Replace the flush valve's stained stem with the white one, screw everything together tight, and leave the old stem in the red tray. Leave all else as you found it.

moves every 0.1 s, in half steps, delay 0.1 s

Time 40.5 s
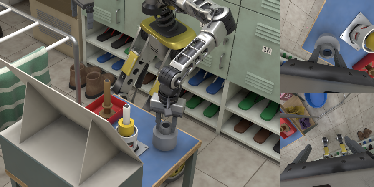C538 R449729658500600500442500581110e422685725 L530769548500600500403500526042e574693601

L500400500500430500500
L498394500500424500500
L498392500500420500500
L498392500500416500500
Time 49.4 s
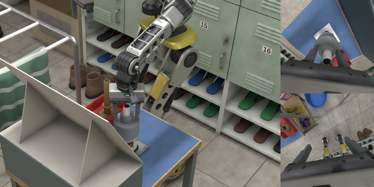C538 R449729659500600500442500581110e422685725 L495754542500600500401500486058e536684600

L500500500500408500500
L500500500500436500500
L500500500500472500500
L500500500
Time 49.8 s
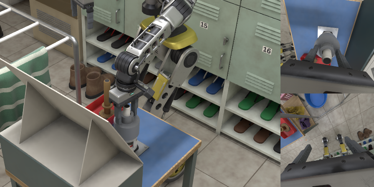C538 R449729658500600500442500581110e422685725 L495754542500600500427501431058e535684600

L500500500500500500500
L500500500500500500460
L500500500500500500460
L498500498498500500460
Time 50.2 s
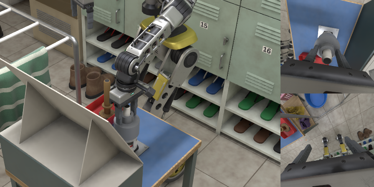C538 R449729659500600500442500581110e422685725 L496754542501600501432501426044e535684600

L498500498498500500490
L498500498498518500490
L498500498498548500490
L498500498500576502500
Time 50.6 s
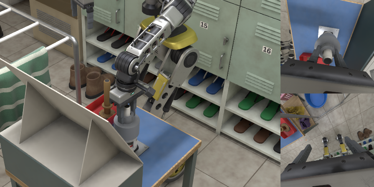C538 R449729659500600500442500581110e422685725 L496754542501600500429501430043e536684600

L498500498500596502500
L498500498500606502500
L498500498500610502500
L495500497500610502500
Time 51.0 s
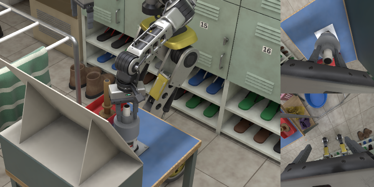C538 R449729659500600500442500581110e422685725 L496754542501600500403501477043e538685599

L495500497500610502500
L495500497500612500500
L496500499500612500500
L494500499502610500500
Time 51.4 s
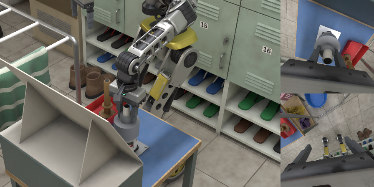C538 R449729659500600500442500581110e422685725 L496754542501600500422501563043e539687598

L494500499502610500500
L494500499500612502500
L494500499500612502500
L494500499502610502500e498502502
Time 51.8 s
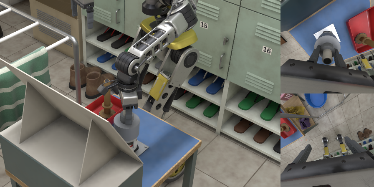C538 R449729659500600500442500581110e422685725 L496754542501600500492500600043e540688598

L494500501502610502500
L494500501502612502500
L494500501502612502500e494500501
L494500503502604500500
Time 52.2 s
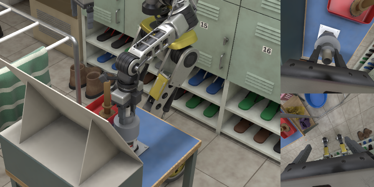C538 R449729659500600500442500581110e422685725 L496754542501600499567500575043e541689597

L494500503502590500500
L494500503502580500500e494498501
L496500503502574500500
L496500499500572500500
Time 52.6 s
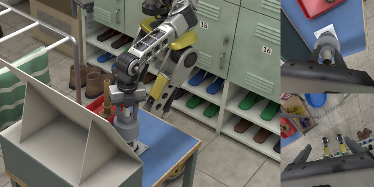C538 R449729659500600500442500581110e422685725 L496754542501600500599499517042e540689598

L496500499500572500500
L496500501500560500500
L496500501502534500500
L496500501
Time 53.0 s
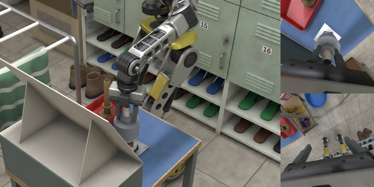C538 R449729659500600500442500581110e422685725 L496754542500600500596500473043e541689597

hold
hold
L496500501498504500527
hold
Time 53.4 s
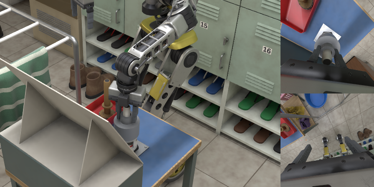C538 R449729659500600500442500581110e422685725 L496754542500600500595500469043e540690597

hold
hold
L502492500500500500540
L500480500
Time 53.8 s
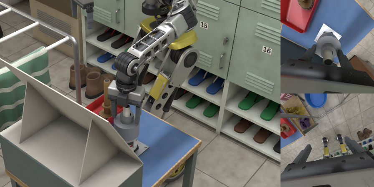C538 R449729659500600500442500581110e422685725 L495754542500600500594500467085e540689597

L500456500
L500430500
L503410508500498500500
L507402519502494500500e509450517
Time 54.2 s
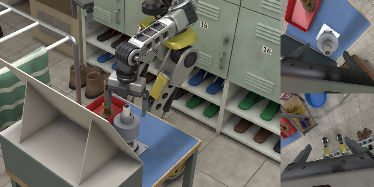C538 R449729658500600500442500581110e422685725 L495743542500600500595500468110e540686598

L517414540502484500500e539446518
L527438566500474500500
L536462583500468500500
L537474587500466500500
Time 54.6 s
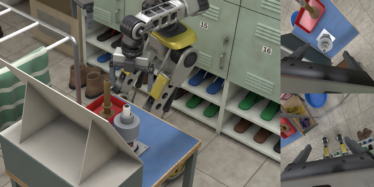C538 R449729659500600500442500581110e422685725 L500726553500600499598500481110e550675602

L531484576502470500500
L521490553502478500500
L513496528502488498500
L504500512
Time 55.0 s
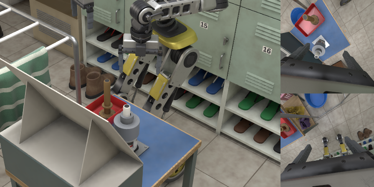C538 R449729659500600500442500581110e422685725 L506723567500600499600500500110e566673605

L501500504502498500500
hold
hold
hold
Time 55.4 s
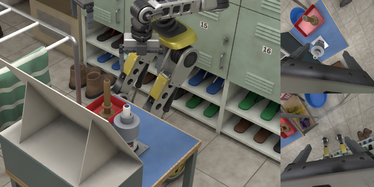C538 R449729659500600500442500581110e422685725 L506723567500600500600500502110e567673605

hold
hold
hold
hold
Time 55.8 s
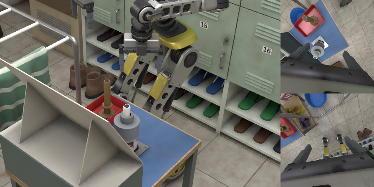C538 R449729659500600500442500581110e422685725 L506723567500600500600500502110e567673605

hold
hold
